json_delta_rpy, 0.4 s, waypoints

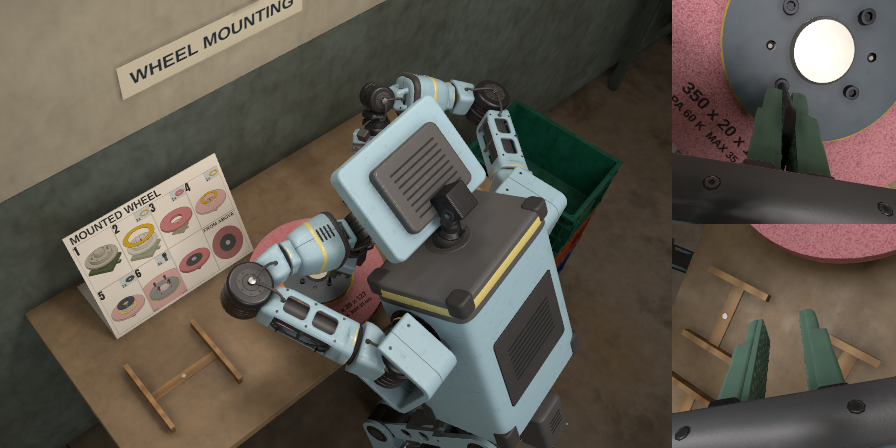R 423 -183 203, -36 41 -84, 88 46 -16, 24. L 346 85 157, 23 12 -97, 46 -89 0, 6. Base. Camera -183 931 1733, 31 -49 -81, -79 -61 6

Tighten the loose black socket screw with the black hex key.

{"right": {"position": {"x": 0.2, "y": -0.3, "z": -0.1}}, "left": {"position": {"x": 0.8, "y": 0.6, "z": -1.0}, "rotation": {"roll": -0.4, "pitch": 0.4, "yaw": -9.7}, "grip": 0.00}, "base": {"forward": -0.1, "left": 0.0, "turn_left": 0.0}}
